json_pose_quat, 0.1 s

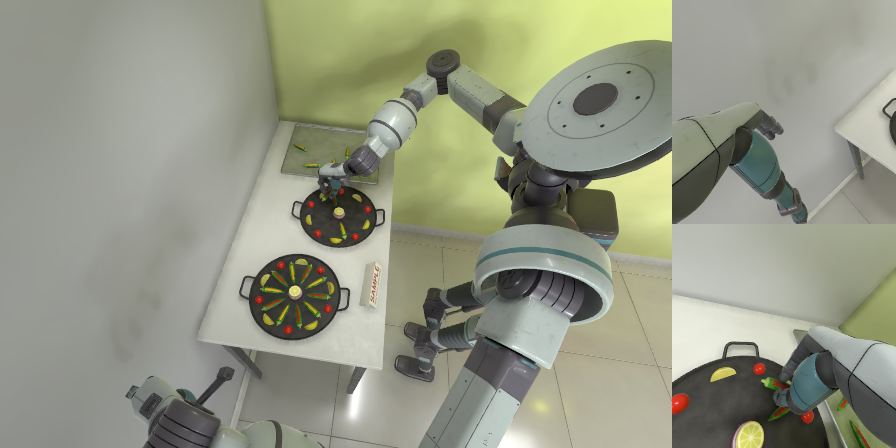R 649 -162 938, 6 10 -99, 95 -31 2, 4, tips 21 39 153, 24 73 155, 9 54 86. L 639 659 1151, 0 0 -100, -100 0 0, 119, tips 21 13 152, 30 -130 154, 6 -130 154. Base. Camera 333 611 1925, 19 -54 -82, -93 -37 3
{"right": {"position": [0.649, -0.162, 0.938], "rotation": [0.025, -0.808, -0.586, -0.055], "gripper": 0.004, "thumb": [0.021, 0.039, 0.153], "index": [0.024, 0.073, 0.155], "middle": [0.009, 0.054, 0.086]}, "left": {"position": [0.639, 0.659, 1.151], "rotation": [0.001, -0.707, 0.707, 0.001], "gripper": 0.119, "thumb": [0.021, 0.013, 0.152], "index": [0.030, -0.130, 0.154], "middle": [0.006, -0.130, 0.154]}, "base": [0.000, 0.000, 0.000]}

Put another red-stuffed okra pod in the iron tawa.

{"right": {"position": [0.624, -0.112, 0.937], "rotation": [0.032, -0.782, -0.620, -0.054], "gripper": 0.000, "thumb": [0.021, 0.043, 0.153], "index": [0.025, 0.069, 0.154]}, "left": {"position": [0.638, 0.659, 1.150], "rotation": [0.000, -0.707, 0.707, 0.000]}}
